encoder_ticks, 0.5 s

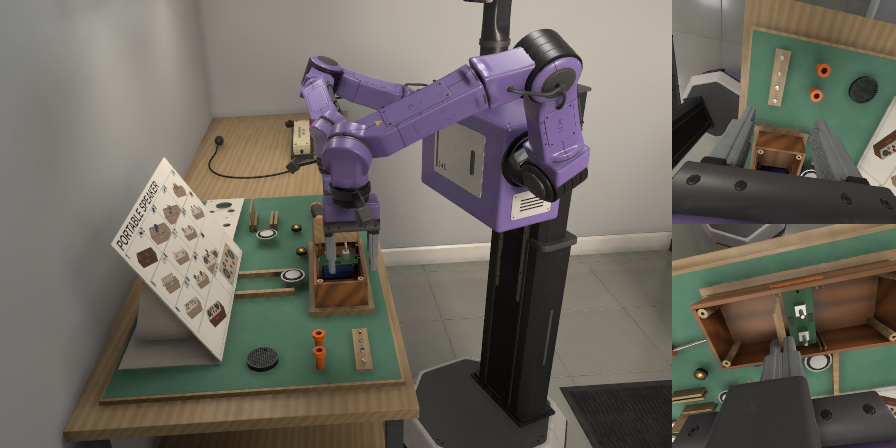R joints 114 23 76 103 -40 -98 -54, 434 -17 144, 0 0 -100, 34 94 0, 2. L joints 155 20 14 96 -5 -78 -71, 517 262 204, 0 0 -100, 94 -34 0, 61. Torso joints 691. Base. Camera 871 1084 732, -33 -83 -45, -92 39 -4
3341,2312,2917,3225,1594,935,1433,2,3817,2281,2211,3136,1993,1161,1241,61,691,0,0,2048

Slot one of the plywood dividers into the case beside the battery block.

3329,2310,2908,3231,1572,953,1432,0,3817,2281,2212,3136,1993,1160,1242,61,691,0,0,2048
